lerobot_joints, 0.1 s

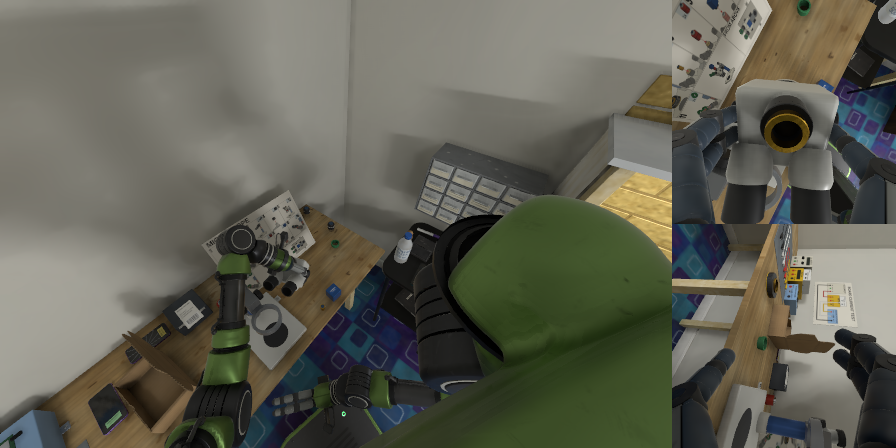R joints -44 -41 110 17 -29 -36, 242 23 869, 43 89 -17, -4 20 98, 102, tips 0 -60 145, 12 59 146, -12 59 147. L joints -32 28 90 48 -109 81, 518 -168 1049, 20 -29 -93, -81 -59 1, 85, tips 0 52 145, 12 -51 146, -12 -51 146. Torso joints 702. Base. Camera 98 -49 1707, 55 -40 -73, -59 -81 0
{"right_j1.pos": -44.5, "right_j2.pos": -41.1, "right_j3.pos": 109.5, "right_j4.pos": 17.1, "right_j5.pos": -29.3, "right_j6.pos": -35.8, "right_grip.pos": 81, "right_thumb_x.pos": 0.0, "right_thumb_y.pos": -60.2, "right_thumb_z.pos": 145.4, "right_index_x.pos": 11.5, "right_index_y.pos": 58.9, "right_index_z.pos": 146.4, "right_middle_x.pos": -11.5, "right_middle_y.pos": 58.9, "right_middle_z.pos": 146.8, "left_j1.pos": -32.1, "left_j2.pos": 27.8, "left_j3.pos": 90.5, "left_j4.pos": 48.0, "left_j5.pos": -108.9, "left_j6.pos": 80.9, "left_grip.pos": 68, "left_thumb_x.pos": 0.0, "left_thumb_y.pos": 51.7, "left_thumb_z.pos": 144.9, "left_index_x.pos": 11.5, "left_index_y.pos": -50.6, "left_index_z.pos": 146.4, "left_middle_x.pos": -11.5, "left_middle_y.pos": -50.5, "left_middle_z.pos": 146.4, "t1.pos": 701.6, "forward.pos": 0.0, "left.pos": 0.0, "turn_left.pos": 0.0}

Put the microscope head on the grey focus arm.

{"right_j1.pos": -44.7, "right_j2.pos": -41.1, "right_j3.pos": 109.5, "right_j4.pos": 16.8, "right_j5.pos": -29.2, "right_j6.pos": -35.3, "right_grip.pos": 81, "right_thumb_x.pos": 0.0, "right_thumb_y.pos": -59.7, "right_thumb_z.pos": 145.3, "right_index_x.pos": 11.5, "right_index_y.pos": 58.6, "right_index_z.pos": 146.2, "right_middle_x.pos": -11.5, "right_middle_y.pos": 58.5, "right_middle_z.pos": 146.7, "left_j1.pos": -30.2, "left_j2.pos": 26.3, "left_j3.pos": 99.8, "left_j4.pos": 49.3, "left_j5.pos": -109.3, "left_j6.pos": 104.5, "left_grip.pos": 56, "left_thumb_x.pos": 0.0, "left_thumb_y.pos": 13.0, "left_thumb_z.pos": 138.1, "left_index_x.pos": 11.5, "left_index_y.pos": -19.1, "left_index_z.pos": 142.4, "left_middle_x.pos": -11.5, "left_middle_y.pos": -20.1, "left_middle_z.pos": 142.5, "t1.pos": 702.0, "forward.pos": 0.0, "left.pos": 0.0, "turn_left.pos": 0.0}
